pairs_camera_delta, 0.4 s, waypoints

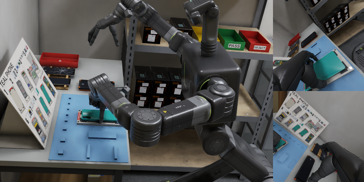R -144 -212 1656, -10 87 48, -99 -3 -15, 96, tips 15 -12 123, 21 106 124, 4 106 125, -13 107 122, -28 104 102. L -148 96 1565, -9 87 48, 8 49 -87, 49, tips 15 -3 125, 15 -88 126, 6 -45 62, -10 -43 56, -22 -42 51. Base. Camera 886, 11 -87 -48

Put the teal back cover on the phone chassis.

R: position x=+0 y=+0 z=+0 | L: position x=+0 y=+2 z=+1 rotation rx=-0.3 ry=-0.2 rz=+0.3 grip=-15 thumb thumb_x=+1 thumb_y=-14 thumb_z=+0 index index_x=+1 index_y=+14 index_z=+0 middle middle_x=+0 middle_y=+0 middle_z=+0 ring ring_x=+0 ring_y=+1 ring_z=+0 little little_x=+0 little_y=+0 little_z=+0 | base forward=+0 left=+0 turn_left=+0.0
